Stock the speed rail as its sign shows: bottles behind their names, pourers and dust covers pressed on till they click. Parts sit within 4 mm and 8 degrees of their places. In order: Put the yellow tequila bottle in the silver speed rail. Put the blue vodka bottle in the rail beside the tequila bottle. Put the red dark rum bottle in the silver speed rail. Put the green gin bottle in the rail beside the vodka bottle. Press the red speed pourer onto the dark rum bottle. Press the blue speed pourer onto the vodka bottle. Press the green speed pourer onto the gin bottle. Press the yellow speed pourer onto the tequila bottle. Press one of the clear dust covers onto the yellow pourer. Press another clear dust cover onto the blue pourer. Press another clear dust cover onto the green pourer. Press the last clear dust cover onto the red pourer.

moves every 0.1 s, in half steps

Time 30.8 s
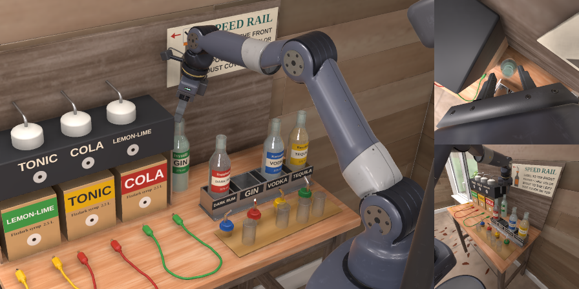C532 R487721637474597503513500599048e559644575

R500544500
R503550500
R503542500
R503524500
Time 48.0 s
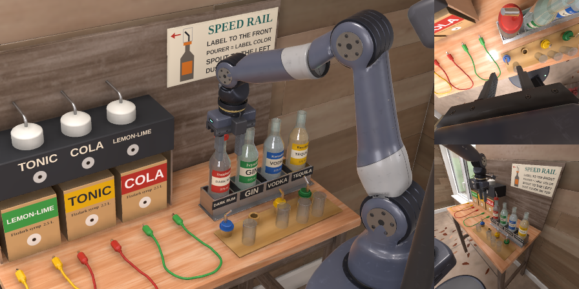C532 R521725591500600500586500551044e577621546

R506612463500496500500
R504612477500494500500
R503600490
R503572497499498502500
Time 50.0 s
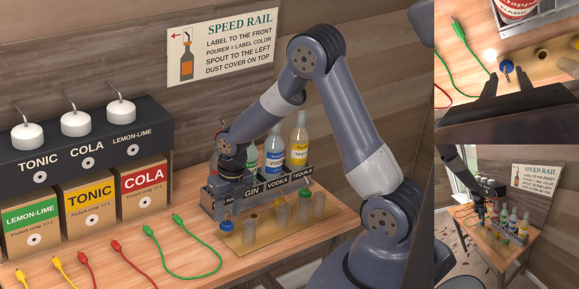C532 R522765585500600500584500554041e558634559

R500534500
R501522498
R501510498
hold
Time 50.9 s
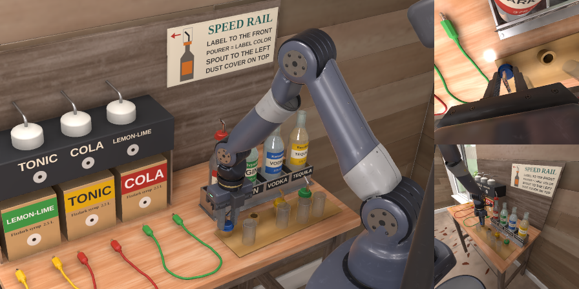C532 R522770585500600500584500554029e555637561

hold
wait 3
R500482500
R500462500500502500500
R503432500500518500500
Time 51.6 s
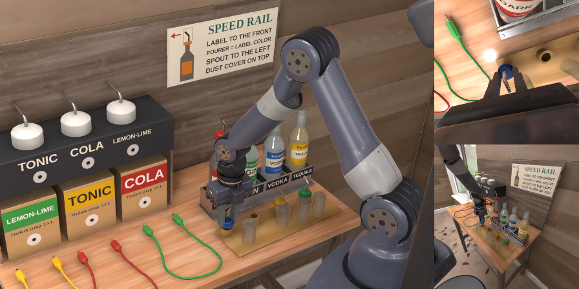C532 R522767585500600500584500554028e557635560

R506404502500538500500
R509386511500558500500
R514384520500570500500
R522384532499580502500
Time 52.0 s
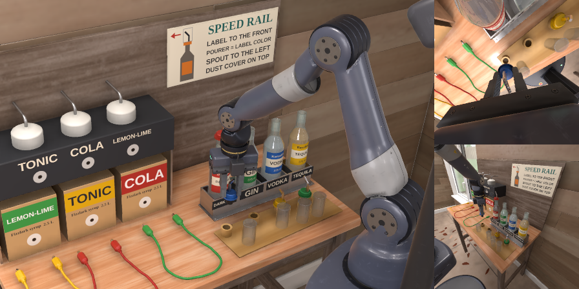C532 R523747587500600500597500523028e571624551

R532394546499582502500
R540404563500584500500
R547418577498584499500
R554434588498580499500
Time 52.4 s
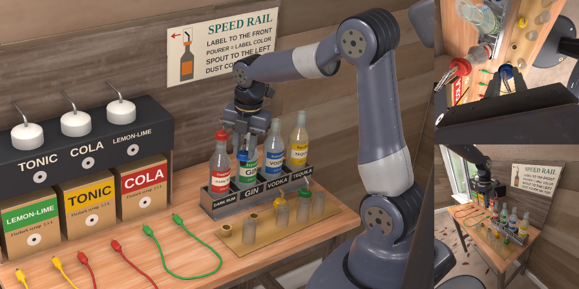C532 R531723601500600500589500455028e582620549

R560450593500576500500
R562460597501572498500
R562464600501570498500
R560466599500566500500
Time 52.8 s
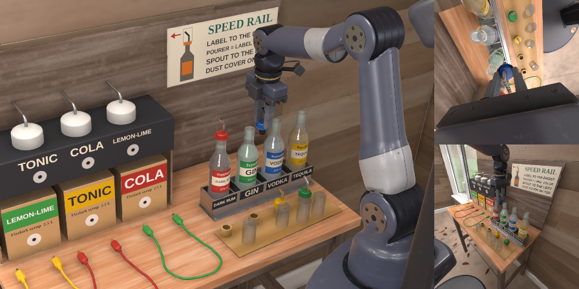C532 R544713622500600500552500415028e585621556

R558470592502562501500
R545478570503550500500
R531488547501536498500
R515504523500520500500
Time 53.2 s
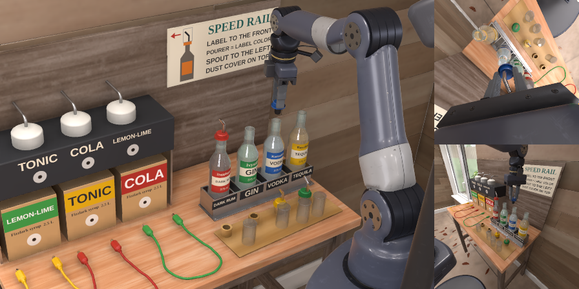C532 R553708637500600500519500402028e587625564

R506516508500508500500
R503514500
R501506498
R500500497500500500500
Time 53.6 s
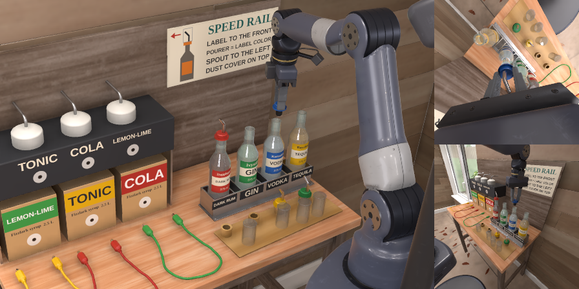C532 R554711639500600500512500401028e587625566

hold
hold
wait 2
R500504500500496500500
R499510502500490500500
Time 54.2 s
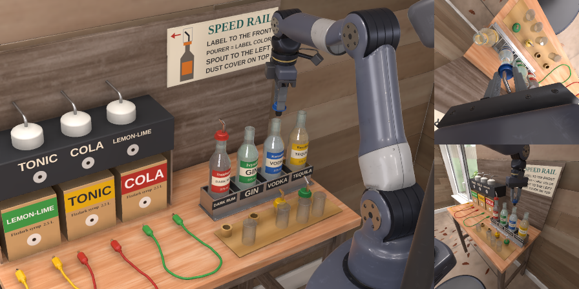C532 R554711639500600500513500401028e586625566

R497516503500486500500
R497522503502484501500
R499526502502488501500
R500528500500496500500
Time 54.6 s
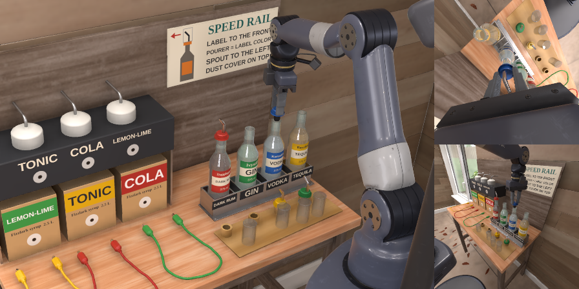C532 R553716640500600500524500403028e586627568

R500528500
R500528500
R501524498
R501520498
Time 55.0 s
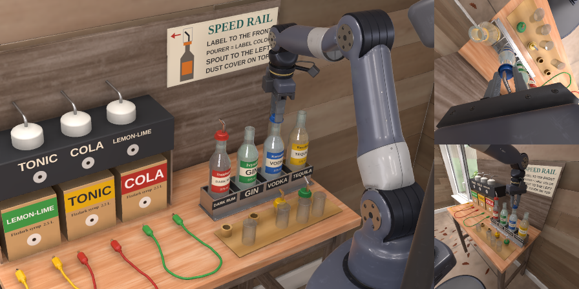C532 R553721640500600500523500403028e585628569

R501528498
R501534498
R501536498
hold
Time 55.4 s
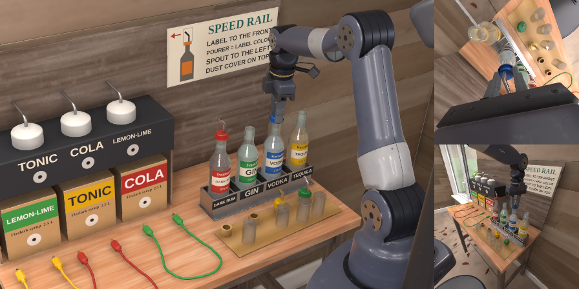C532 R553721640500600501523501403028e585628570

hold
R501522498
R501512498
R501502498
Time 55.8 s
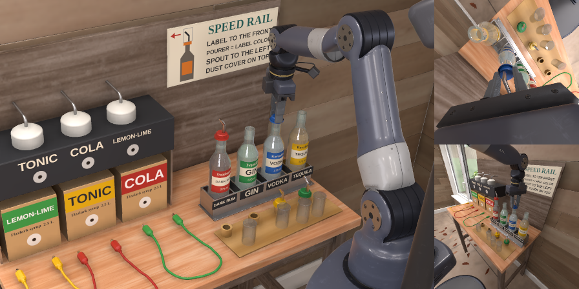C532 R553721640500600500523500403028e585628569

R501494498
R501492498
hold
hold
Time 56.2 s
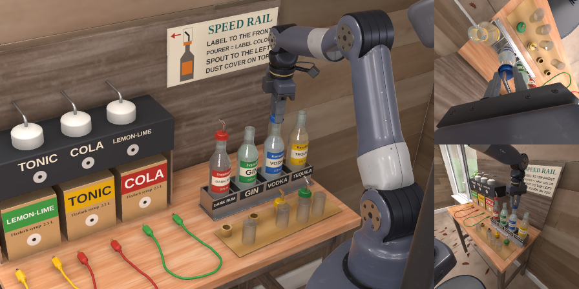C532 R553721640500600500523500403028e585628569

R501494498500500500516
R501498498
hold
hold
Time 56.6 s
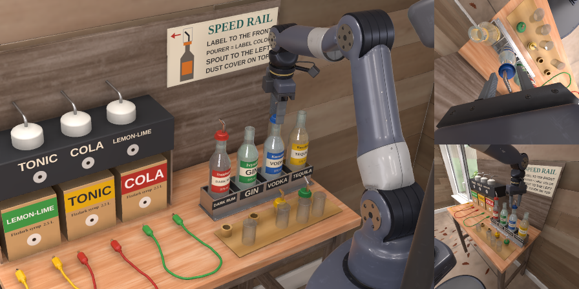C532 R553721640500600500523500403044e585628569

hold
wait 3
R501482498
R501462498
R501432498
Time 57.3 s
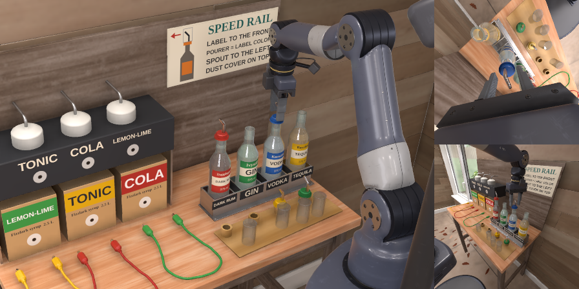C532 R553718640500600500523500403044e585627568

R503414497500498500500
R509422492500488500500
R521448484500478500500
R543486471500474500500
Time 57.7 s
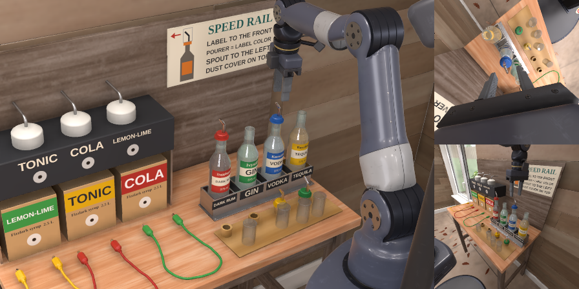C532 R554703639500600500529500404044e588624563

R561518460500470500500
R570548452500468500500
R571570450501464498500
R559592458501462498500
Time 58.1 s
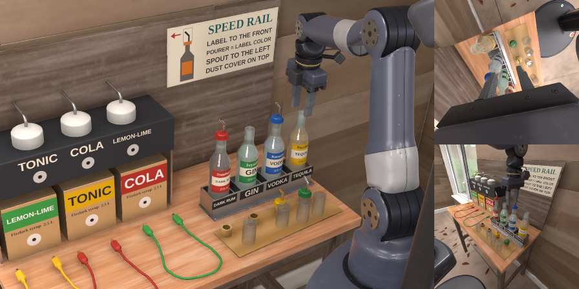C532 R569711629500600500554500416044e594619555

R544608470498462499500
R530618481498462499500
R518620489500462500500
R508616494500464500500
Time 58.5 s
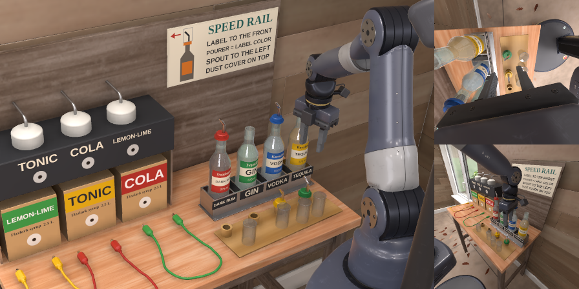C532 R576736624500600500576500435044e594622562

R505604497501470498500
R504576498501482498500
R500544500
R500520500
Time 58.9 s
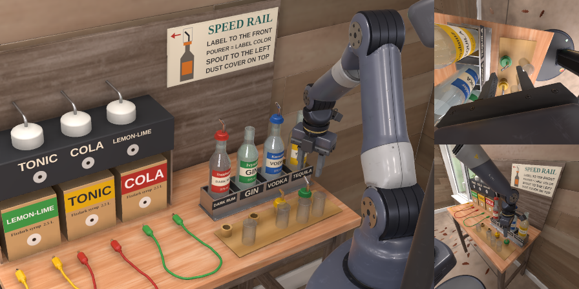C532 R577753624500600500584500447044e591628573

R500508500500500500500
hold
hold
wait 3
R498510499
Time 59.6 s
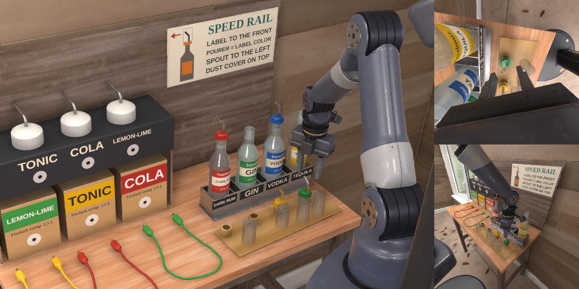C532 R577755624500600500585500447044e591629574

R498522499500500500497
R498536499
R500546500
R500550500
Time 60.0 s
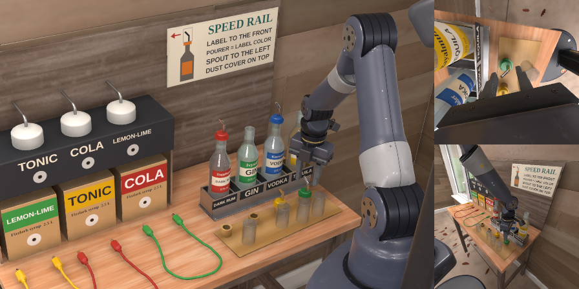C532 R577761624500600500585499447041e589633579

R500544500
R500532500
R500522500
hold
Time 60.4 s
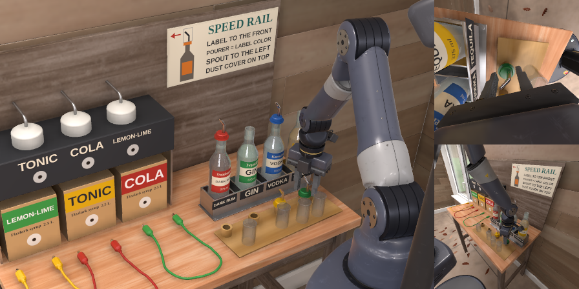C532 R577770624500600500584499447041e588637584

hold
R501498498502500501460
hold
hold
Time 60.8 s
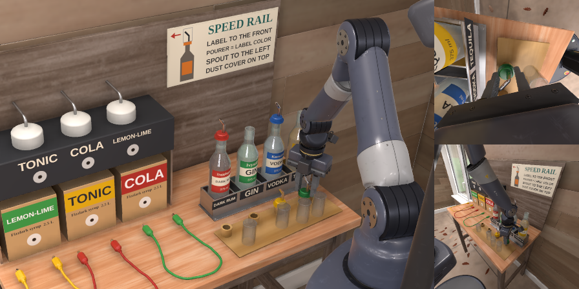C532 R577770624500600500585500447035e588637584

hold
hold
hold
R500484500
R500464500500498500500
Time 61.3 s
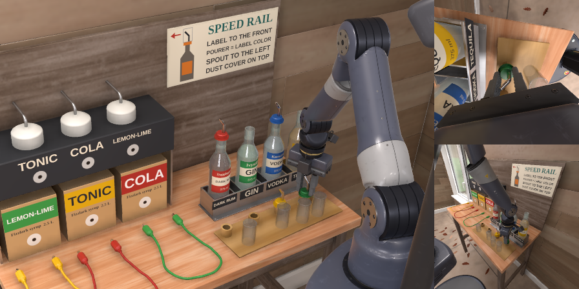C532 R577770624500600500584500447027e588637583

R500434497500488500500
R500408497500474500500
R493390499500462500500
R486384501498452499500
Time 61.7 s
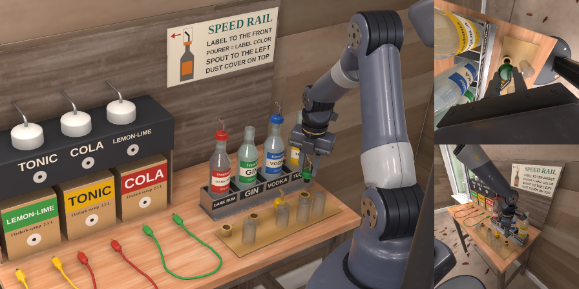C532 R576754624500600501591501458027e591627571

R474384499498446499500
R463386500500444500500
R446398504500444500500
R430408506498444499500
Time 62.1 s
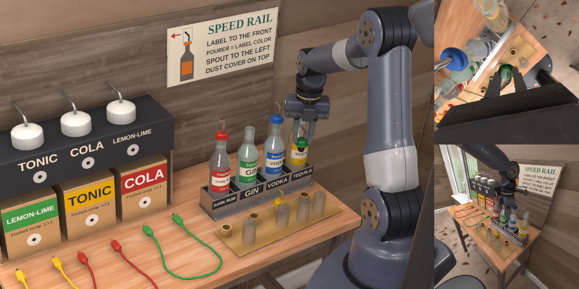C532 R570729624500600500600500498027e592621558

R410424507498446499500
R401440508500450500500
R398452508500452500500
R403458509500456500500
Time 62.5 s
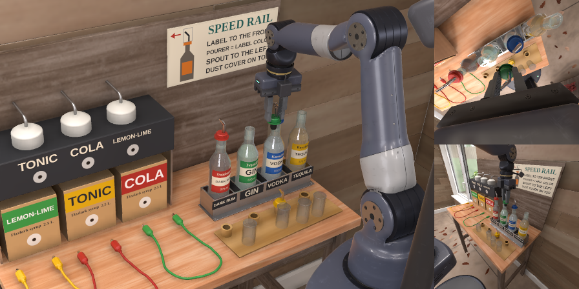C532 R547712626501600500591499541027e586622558

R425472507499466502500
R451486502500476503500
R476502500502488501500
R493512499500494500500
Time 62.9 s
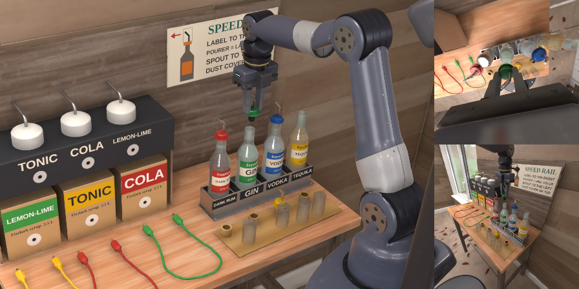C532 R535709627500600500581500558027e581624560

R500512500
R503506500
R503502500
hold
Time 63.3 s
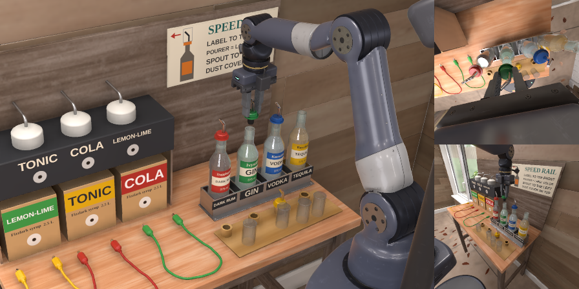C532 R535711627500600500581500559027e580625561

hold
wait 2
R502510501
R500522503
R500530503
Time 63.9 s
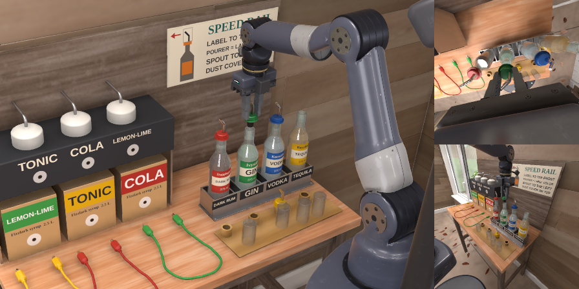C532 R535714627500600500581500559027e580625562

R500530500
R501530498
R501528498
R501526498
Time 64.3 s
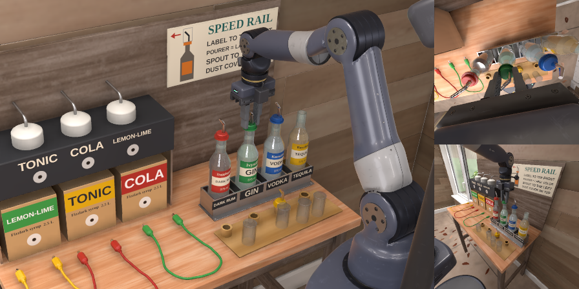C532 R535720627500600500581500559027e578627564

R501520498
R501524498
R501530498
R501530498
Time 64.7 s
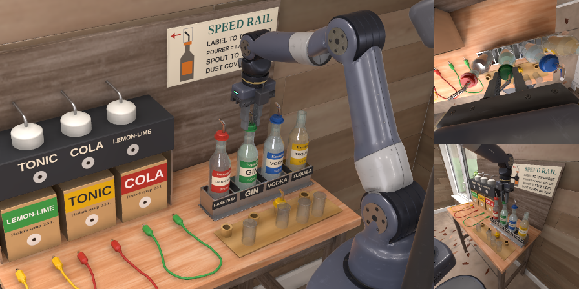C532 R535721627499600501581500559028e578627564

R501528498498502499500
hold
hold
R501530498
R501534498
